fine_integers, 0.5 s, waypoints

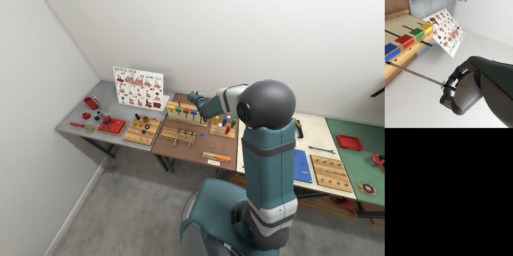R 563 423 299, 91 5 -41, -5 100 2, 0, tips 17 35 107, 19 53 108, 7 44 68. Base. Head 25 58. Camera 3 202 859, 49 22 -84, 42 -91 0
56328,42276,29853,-352,19928,473,0,1736,3463,10659,1930,5347,10833,681,4391,6765,0,0,0,4284,10047

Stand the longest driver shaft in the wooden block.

60238,39153,31225,411,19263,219,0,1748,3694,10557,1985,4981,10622,681,4395,6697,1,0,0,4255,10032
